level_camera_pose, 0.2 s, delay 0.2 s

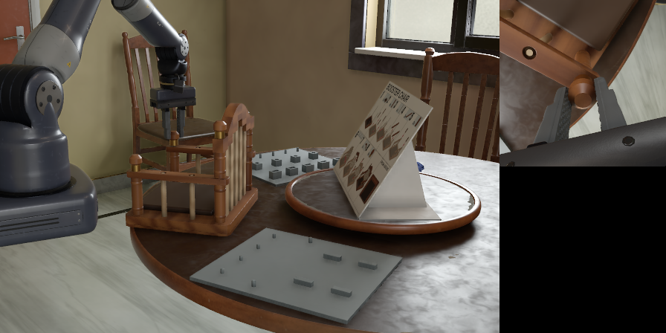R -197 368 1627, 0 100 0, -83 0 -56, 27. Base. Camera 535, 0 27 96, 100 -1 0
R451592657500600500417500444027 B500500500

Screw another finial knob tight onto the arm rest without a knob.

R451592657500600500405500531000
